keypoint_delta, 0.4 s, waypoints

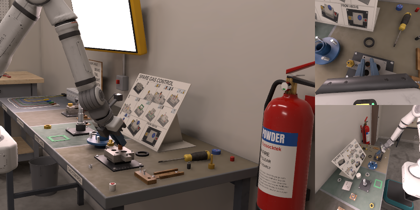R -122 393 1368, 39 78 48, 78 0 -63, 14. Camera 465, 1 18 98, 100 -3 0

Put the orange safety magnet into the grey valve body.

R501515501509501489488501507
